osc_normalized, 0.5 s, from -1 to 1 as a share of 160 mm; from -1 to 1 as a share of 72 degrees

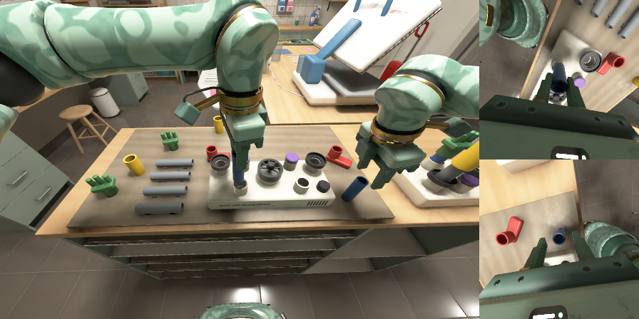R 394 -324 127, 0 -26 -97, -100 1 -1, 50. L 404 -9 182, 0 1 -100, 96 26 0, 27. Base. Camera 164 -3 429, 69 -2 -72, -3 -100 0

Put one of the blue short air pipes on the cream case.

[-0.001, 0.002, -0.001, 0.000, 0.000, 0.000, 0.09, -0.019, -0.031, -0.016, 0.000, 0.000, 0.000, 0.59, 0.000, 0.000, 0.000]
